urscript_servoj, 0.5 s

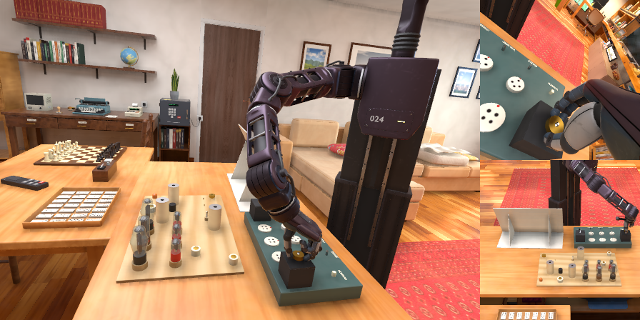R joints 84 26 -128 62 -31 60 65, 495 -126 909, 0 0 -100, -53 85 0, 21, tips 13 19 105, 20 53 105, 6 53 106, -8 34 55, -18 33 50. Torso joints 783. Base. Camera 1006 -31 1259, -85 -44 -28, -48 87 8
servoj([1.4617, 0.4608, -2.2269, 1.0783, -0.5421, 1.0558, 1.1341])
rq_move(189)
set_thumb([0.013, 0.019, 0.105])
set_index([0.020, 0.053, 0.105])
set_middle([0.006, 0.053, 0.106])
set_ring([-0.008, 0.034, 0.055])
set_little([-0.018, 0.033, 0.050])
set_torso([0.783])
set_base([0.000, 0.000, 0.0000])

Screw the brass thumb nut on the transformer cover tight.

servoj([1.5064, 0.6293, -2.2528, 1.3849, -0.5679, 0.5838, 1.5976])
rq_move(248)
set_thumb([0.014, 0.037, 0.100])
set_index([0.018, 0.044, 0.102])
set_middle([0.005, 0.044, 0.101])
set_ring([-0.008, 0.034, 0.052])
set_little([-0.017, 0.033, 0.048])
set_torso([0.784])
set_base([0.000, 0.000, -0.0002])
